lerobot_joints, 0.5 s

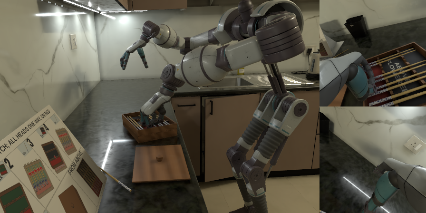R joints 74 65 -40 121 -124 82 -135, 676 -332 1067, 0 0 -100, 100 0 0, 119, tips 21 -14 152, 30 130 154, 6 130 154. L joints 109 62 -107 118 50 -58 93, 654 235 864, -12 -25 -96, -94 -29 19, 0, tips 24 -48 133, 28 -68 135, 9 -55 81. Torso joints 471. Base. Camera 814 1361 1284, -16 -95 -28, -98 18 -4
{"right_j1.pos": 73.8, "right_j2.pos": 65.4, "right_j3.pos": -40.0, "right_j4.pos": 120.9, "right_j5.pos": -124.0, "right_j6.pos": 82.3, "right_j7.pos": -135.4, "right_grip.pos": 100, "right_thumb_x.pos": 21.3, "right_thumb_y.pos": -13.6, "right_thumb_z.pos": 151.9, "right_index_x.pos": 29.9, "right_index_y.pos": 129.7, "right_index_z.pos": 153.6, "right_middle_x.pos": 5.7, "right_middle_y.pos": 130.4, "right_middle_z.pos": 154.5, "left_j1.pos": 108.7, "left_j2.pos": 61.5, "left_j3.pos": -107.3, "left_j4.pos": 117.8, "left_j5.pos": 50.0, "left_j6.pos": -58.3, "left_j7.pos": 92.7, "left_grip.pos": 0, "left_thumb_x.pos": 24.4, "left_thumb_y.pos": -47.6, "left_thumb_z.pos": 132.7, "left_index_x.pos": 27.8, "left_index_y.pos": -67.6, "left_index_z.pos": 135.0, "left_middle_x.pos": 9.0, "left_middle_y.pos": -55.3, "left_middle_z.pos": 80.8, "t1.pos": 470.5, "forward.pos": 0.0, "left.pos": 0.0, "turn_left.pos": 0.0}

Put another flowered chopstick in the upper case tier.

{"right_j1.pos": 73.9, "right_j2.pos": 65.4, "right_j3.pos": -40.0, "right_j4.pos": 120.9, "right_j5.pos": -124.0, "right_j6.pos": 82.3, "right_j7.pos": -135.4, "right_grip.pos": 100, "right_thumb_x.pos": 21.2, "right_thumb_y.pos": -13.5, "right_thumb_z.pos": 151.9, "right_index_x.pos": 30.0, "right_index_y.pos": 129.5, "right_index_z.pos": 153.6, "right_middle_x.pos": 5.7, "right_middle_y.pos": 130.2, "right_middle_z.pos": 154.5, "left_j1.pos": 108.7, "left_j2.pos": 61.5, "left_j3.pos": -107.3, "left_j4.pos": 117.9, "left_j5.pos": 50.0, "left_j6.pos": -58.4, "left_j7.pos": 92.7, "left_grip.pos": 0, "left_thumb_x.pos": 24.4, "left_thumb_y.pos": -46.6, "left_thumb_z.pos": 132.9, "left_index_x.pos": 27.9, "left_index_y.pos": -68.7, "left_index_z.pos": 135.0, "left_middle_x.pos": 9.0, "left_middle_y.pos": -54.9, "left_middle_z.pos": 81.1, "t1.pos": 470.5, "forward.pos": 0.1, "left.pos": 0.0, "turn_left.pos": 0.0}
